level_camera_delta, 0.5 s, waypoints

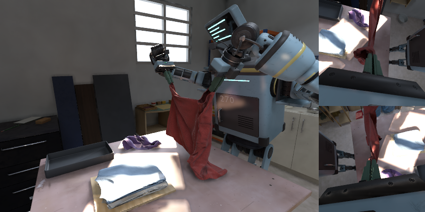R 59 67 896, 31 82 -49, -83 -1 -55, 3. L 208 77 636, -26 82 51, 88 -1 47, 2. Base. Camera 1330, 0 22 98, 100 2 0

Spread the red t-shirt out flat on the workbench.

R524469513500503500502 L527458515502493501499 B500500500
